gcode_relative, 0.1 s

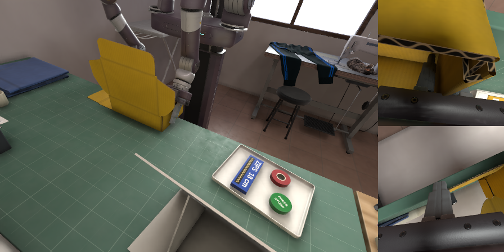R 320 -245 764, 82 15 -55, 0 96 27, 0. L 468 120 788, 56 -1 -83, 1 100 -1, 21. Base. Camera 993 407 1233, -74 -28 -62, -44 89 12

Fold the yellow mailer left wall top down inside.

T1 G91 G1 X0.0 Y0.0 Z0.0 A0.0 B0.0 C0.0 S0.4
